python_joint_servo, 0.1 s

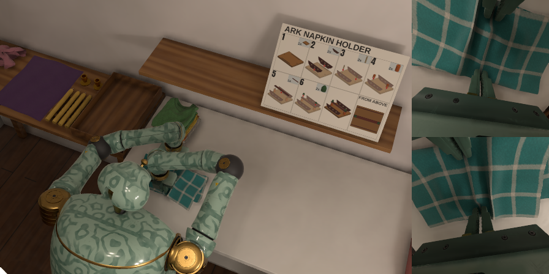R joints 134 9 -111 111 124 -80 119, 459 7 15, 8 0 -100, 0 -100 0, 7. L joints 98 9 -71 81 127 -133 -62, 573 11 14, -5 -1 -100, 0 100 -1, 5. Torso joints 122. Base. Camera -445 -531 1648, 58 23 -78, 38 -93 1
right.servo_j([2.334, 0.150, -1.936, 1.943, 2.167, -1.390, 2.085])
right.gripper.move(0.007)
left.servo_j([1.715, 0.159, -1.242, 1.421, 2.208, -2.313, -1.084])
left.gripper.move(0.005)
torso.move(0.122)
base.move(0.000, 0.000, 0.000)

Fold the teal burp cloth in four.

right.servo_j([2.331, 0.149, -1.940, 1.943, 2.163, -1.388, 2.086])
right.gripper.move(0.008)
left.servo_j([1.711, 0.162, -1.238, 1.418, 2.210, -2.311, -1.091])
left.gripper.move(0.008)
